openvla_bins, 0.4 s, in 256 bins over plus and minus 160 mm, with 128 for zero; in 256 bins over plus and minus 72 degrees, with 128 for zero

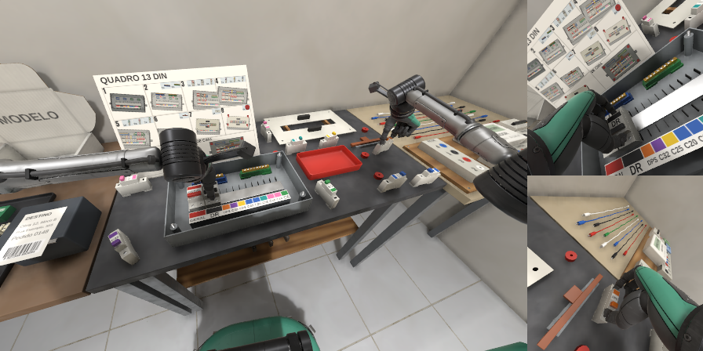R 464 -137 658, -2 69 72, 89 -32 33, 23, tips 15 20 124, 16 72 125, 6 44 64, -9 41 57, -21 41 52. L -140 34 466, -1 70 71, 31 68 -66, 23, tips 15 -20 124, 15 -73 125, 6 -45 63, -10 -42 56, -22 -42 51. Base. Head -9 38. Camera 425, 2 -70 -72

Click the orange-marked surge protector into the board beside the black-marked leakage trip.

120 106 99 128 126 126 22 128 128 128 128 128 128 128 129 127 127 129 127 128 129 127 128 128 129 128 128 128 66 126 147 133 126 110 133 128 128 128 128 128 128 128 128 128 128 128 128 128 128
